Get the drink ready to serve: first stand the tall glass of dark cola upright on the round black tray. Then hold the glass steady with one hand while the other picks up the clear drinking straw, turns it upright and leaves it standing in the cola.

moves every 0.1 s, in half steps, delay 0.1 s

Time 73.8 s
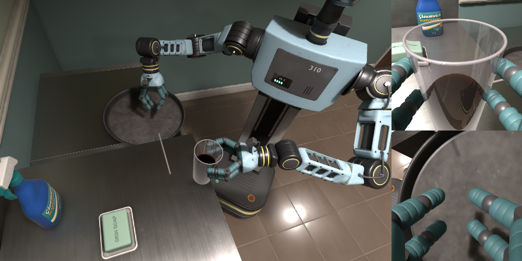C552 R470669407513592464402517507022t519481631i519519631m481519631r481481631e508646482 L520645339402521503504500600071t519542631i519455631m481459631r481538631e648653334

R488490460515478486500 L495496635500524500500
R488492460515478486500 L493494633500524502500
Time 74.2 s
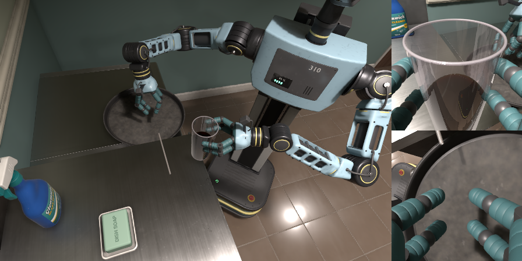C552 R468668400525593475403525497022t519481631i519519631m481519631r481481631e495633477 L518645361404521516516500599071t519542631i519455631m481459631r481538631e643656338

R495494460515480486500 L473502630500524500500
R497496462515480486500 L463504628500524500500
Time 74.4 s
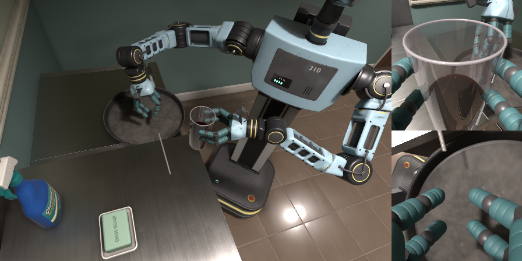C552 R468667397531593481405530492022t519481631i519519631m481519631r481481631e490627473 L516645371405521522522500597071t519542631i519455631m481459631r481538631e639658340

R500498465515478486500 L451508623500524500500
R500498467516480488500 L441512615500522500500
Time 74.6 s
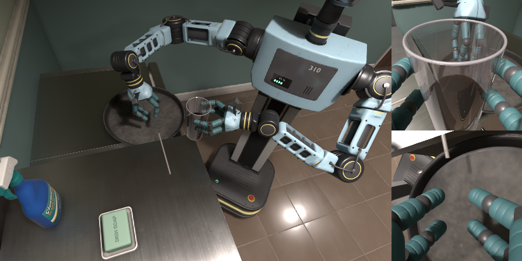C552 R468667393536593487407534487022t519481631i519519631m481519631r481481631e485616468 L512646382406521528529500596071t519542631i519455631m481459631r481538631e633658343

R501500469516482488500 L428516605500522500500
R502502465516482488500 L420520597500520502500
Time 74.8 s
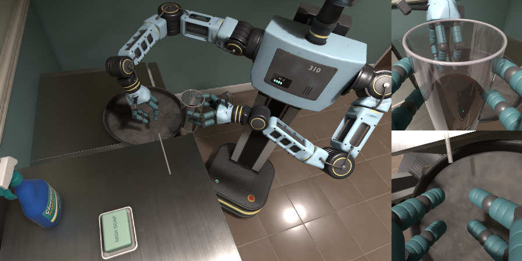C552 R468667391539592494409538484022t519481631i519519631m481519631r481481631e482602461 L506648390408521534535500594071t519542631i519455631m481459631r481538631e626657346

R507506459515480486500 L418526587500518502500
R510506456515478486500 L422534578500514500500
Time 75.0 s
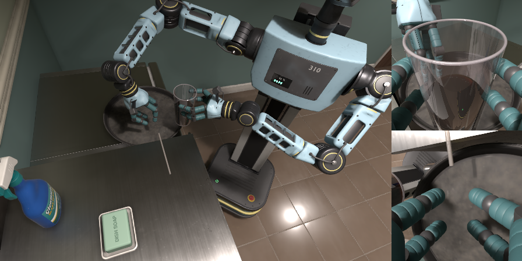C552 R468668389543590500411542481022t519481631i519519631m481519631r481481631e481594451 L499650398410521539540500592071t519542631i519455631m481459631r481538631e618655349

R513508460515480486500 L434544561498510500500
R514506464513480487500 L449552545498506500500
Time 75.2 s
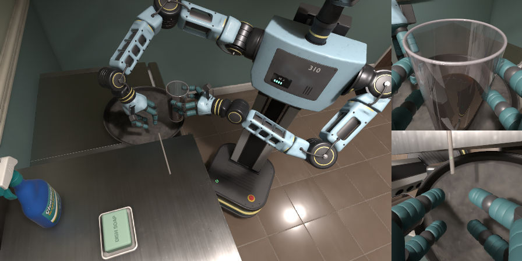C552 R468668385546588507414547478022t519481631i519519631m481519631r481481631e481591442 L493653404412521542543500590071t519542631i519455631m481459631r481538631e612652352

R513504470510484489500 L464552529e460476522
R511502477508488492500 L477544518e470476511
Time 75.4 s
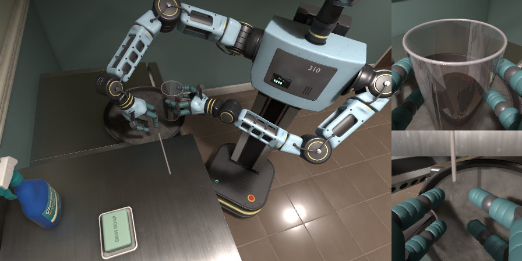C552 R469669383549586513417550476022t519481631i519519631m481519631r481481631e481591435 L489658407412521543544500590071t519542631i519455631m481459631r481538631e609651354

L488528509
R507500494501496498500 L497514503
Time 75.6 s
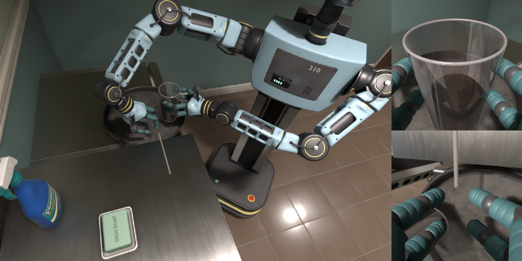C552 R470669381550585516419552475022t519481631i519519631m481519631r481481631e481592432 L488661408412521543544500590071t519542631i519455631m481459631r481538631e607649354

hold
hold
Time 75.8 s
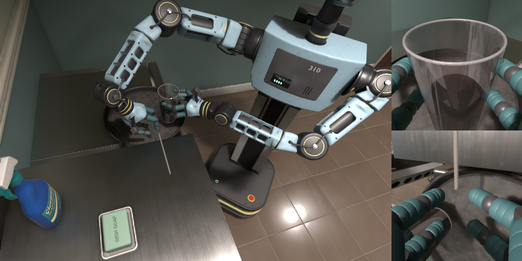C552 R470669381550585516419553474022t519481631i519519631m481519631r481481631e481592431 L488661408412521543544500590071t519542631i519455631m481459631r481538631e607649355

hold
hold
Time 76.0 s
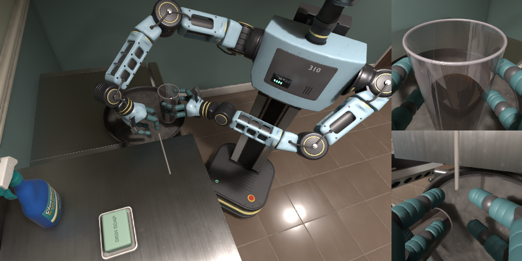C552 R470669381550585516419553474022t519481631i519519631m481519631r481481631e481592431 L488661408412521543544500590071t519542631i519455631m481459631r481538631e607649355

hold
hold
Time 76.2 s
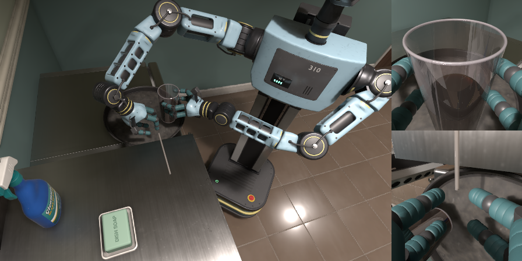C552 R470669381550585516419553474022t519481631i519519631m481519631r481481631e481592431 L488661408412521543544500590071t519542631i519455631m481459631r481538631e607649355

hold
R505496503
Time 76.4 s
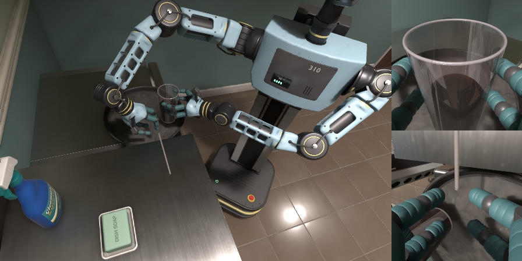C552 R470669381550585516419553474022t519481631i519519631m481519631r481481631e481592431 L487661408412521543544500590071t519542631i519455631m481459631r481538631e607649355

hold
hold
